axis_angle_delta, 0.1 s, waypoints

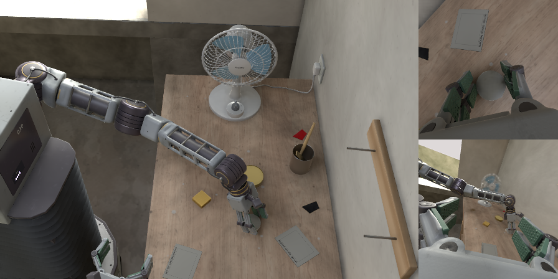R 554 -259 272, 15 99 -7, 99 -15 1, 112. L 855 32 45, 43 -15 -89, -34 -94 0, 60. Camera 849 -758 1424, -12 61 -78, 98 22 2

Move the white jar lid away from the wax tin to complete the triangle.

right position: 0.0 0.1 0.0; rotation: -0.56 -0.83 -0.05 0.1
left position: 0.8 -0.9 -1.6; rotation: -0.18 -0.74 0.64 0.8; gripper: 5.5
